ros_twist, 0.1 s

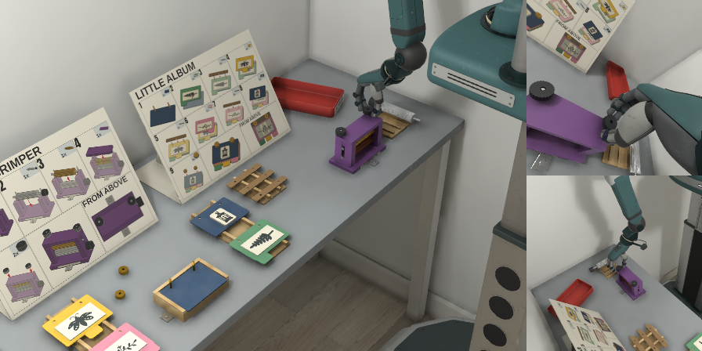R 449 -57 110, 0 0 -100, 98 -18 0, 29, tips 15 25 124, 24 68 125, 6 69 125. Base. Camera -638 1428 1280, 56 -56 -61, -71 -70 -1

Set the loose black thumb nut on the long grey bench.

twist: {linear: {x: 0.000, y: 0.000, z: 0.000}, angular: {x: 0.00, y: 0.00, z: 0.00}}
gripper: {position: 0.019}
thumb: {thumb_x: 0.000, thumb_y: 0.000, thumb_z: 0.000}
index: {index_x: 0.000, index_y: -0.010, index_z: 0.000}
middle: {middle_x: 0.000, middle_y: -0.010, middle_z: 0.000}
cmd_vel: {linear: {x: 0.000, y: 0.000}, angular: {z: 0.00}}
